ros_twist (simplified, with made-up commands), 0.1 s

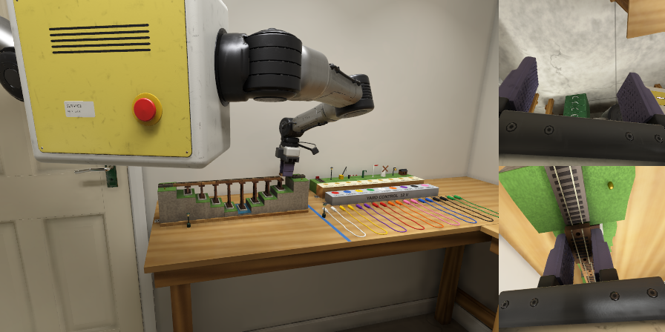R 611 -245 152, -4 10 -99, -92 -38 0, 23. L 302 410 602, 0 0 -100, 0 -100 0, 94. Base. Camera -502 -285 444, 96 16 -24, 16 -99 0

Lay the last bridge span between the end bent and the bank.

right_twist: {linear: {x: 0.000, y: -0.001, z: -0.004}, angular: {x: -0.20, y: -0.08, z: 0.00}}
right_gripper: {position: 0.000}
left_twist: {linear: {x: 0.000, y: 0.000, z: 0.000}, angular: {x: 0.00, y: 0.00, z: 0.00}}
left_gripper: {position: 0.094}
cmd_vel: {linear: {x: 0.000, y: 0.000}, angular: {z: 0.00}}
